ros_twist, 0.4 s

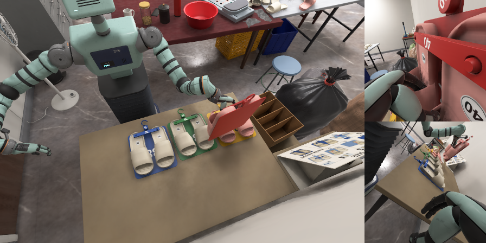R 466 -433 927, 1 1 -100, 25 97 2, 40, tips 12 13 104, 17 66 105, 3 66 106. L 605 464 1037, 59 9 -80, 14 -99 0, 42, tips 12 -14 104, 16 -68 105, 3 -70 105. Base. Camera 944 114 1715, -48 16 -86, 32 95 0

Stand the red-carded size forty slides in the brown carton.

right_twist: {linear: {x: 0.001, y: 0.000, z: -0.001}, angular: {x: 0.00, y: 0.00, z: 0.00}}
right_gripper: {position: 0.040}
right_thumb: {thumb_x: 0.000, thumb_y: 0.000, thumb_z: 0.000}
right_index: {index_x: 0.000, index_y: 0.000, index_z: 0.000}
right_middle: {middle_x: 0.000, middle_y: 0.000, middle_z: 0.000}
left_twist: {linear: {x: 0.001, y: 0.000, z: -0.001}, angular: {x: 0.00, y: 0.00, z: 0.00}}
left_gripper: {position: 0.027}
left_thumb: {thumb_x: 0.000, thumb_y: 0.000, thumb_z: 0.000}
left_index: {index_x: 0.000, index_y: 0.000, index_z: 0.000}
left_middle: {middle_x: 0.000, middle_y: 0.000, middle_z: 0.000}
cmd_vel: {linear: {x: 0.003, y: 0.028}, angular: {z: 0.000}}
